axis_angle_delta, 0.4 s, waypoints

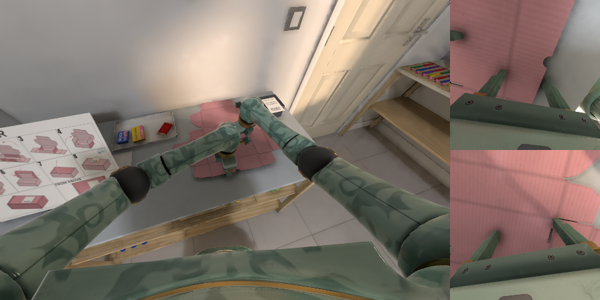R 625 -110 797, 22 14 -97, 53 -85 0, 110. L 457 -33 799, 7 1 -100, -98 -18 -7, 79. Base. Camera 139 -5 1356, 58 -4 -81, -8 -100 0

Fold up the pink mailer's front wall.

right position: -0.3 -0.1 -1.4; rotation: -0.25 0.84 0.48 1.5; gripper: 11.0
left position: 0.2 0.0 -0.4; rotation: -0.99 0.05 -0.15 0.4
base: 0.0 0.0 0.0
